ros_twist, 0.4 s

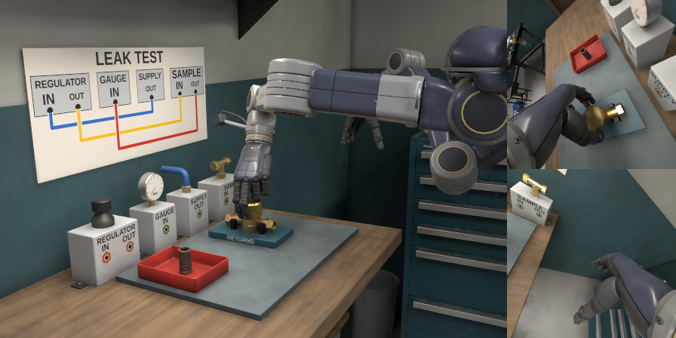R 549 -86 185, 0 0 -100, 100 0 0, 96, tips 15 -12 123, 21 106 124, 4 106 125, -13 107 122, -28 104 102. L 564 290 89, 11 -18 -98, 51 -83 21, 57, tips 15 -11 124, 24 -83 126, 6 -82 125, -10 -40 66, -22 -40 59. Base. Camera -306 997 427, 75 -62 -22, -64 -77 -2

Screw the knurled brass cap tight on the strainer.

right_twist: {linear: {x: 0.000, y: 0.000, z: 0.000}, angular: {x: 0.00, y: 0.00, z: 0.00}}
right_gripper: {position: 0.096}
right_thumb: {thumb_x: 0.000, thumb_y: 0.000, thumb_z: 0.000}
right_index: {index_x: 0.000, index_y: 0.000, index_z: 0.000}
right_middle: {middle_x: 0.000, middle_y: 0.000, middle_z: 0.000}
right_ring: {ring_x: 0.000, ring_y: 0.000, ring_z: 0.000}
right_little: {little_x: 0.000, little_y: 0.000, little_z: 0.000}
left_twist: {linear: {x: -0.002, y: -0.002, z: 0.000}, angular: {x: 0.02, y: 0.01, z: 0.29}}
left_gripper: {position: 0.049}
left_thumb: {thumb_x: 0.000, thumb_y: 0.005, thumb_z: 0.000}
left_index: {index_x: 0.000, index_y: 0.015, index_z: 0.000}
left_middle: {middle_x: 0.000, middle_y: 0.014, middle_z: 0.000}
left_ring: {ring_x: 0.000, ring_y: 0.000, ring_z: 0.000}
left_little: {little_x: 0.000, little_y: 0.000, little_z: 0.000}
cmd_vel: {linear: {x: 0.000, y: 0.000}, angular: {z: 0.000}}
